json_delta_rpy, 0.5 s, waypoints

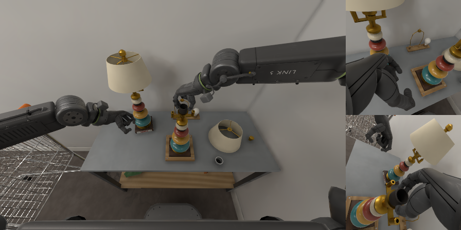R 453 -41 345, 0 0 -100, 54 84 0, 30, tips 7 18 104, 21 61 105, 5 60 104, -8 34 52, -18 33 48. L 411 162 272, -25 -64 -72, -95 3 31, 23, tips 13 -15 91, 14 -64 91, 5 -37 63, -8 -33 55, -18 -33 50. Base. Head 0 48. Camera 132 1 657, 67 0 -74, 0 -100 0

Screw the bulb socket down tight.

{"right": {"position": {"x": -0.6, "y": -0.7, "z": 0.0}, "rotation": {"roll": 0.0, "pitch": 0.0, "yaw": -0.5}, "grip": 0.13, "thumb": {"thumb_x": 6.5, "thumb_y": 19.9, "thumb_z": -3.8}, "index": {"index_x": -1.2, "index_y": -10.3, "index_z": -1.7}, "middle": {"middle_x": 0.0, "middle_y": -7.8, "middle_z": -1.4}, "ring": {"ring_x": 0.0, "ring_y": 0.0, "ring_z": 0.9}, "little": {"little_x": 0.8, "little_y": -0.1, "little_z": 0.7}}, "left": {"position": {"x": -0.1, "y": 0.0, "z": 0.0}, "grip": 0.30, "thumb": {"thumb_x": -0.1, "thumb_y": -0.1, "thumb_z": 0.1}, "middle": {"middle_x": 0.0, "middle_y": 0.0, "middle_z": -0.1}, "ring": {"ring_x": 0.0, "ring_y": -0.1, "ring_z": 0.0}, "little": {"little_x": -0.1, "little_y": -0.4, "little_z": -0.3}}, "base": {"forward": 0.0, "left": -0.1, "turn_left": 0.0}}
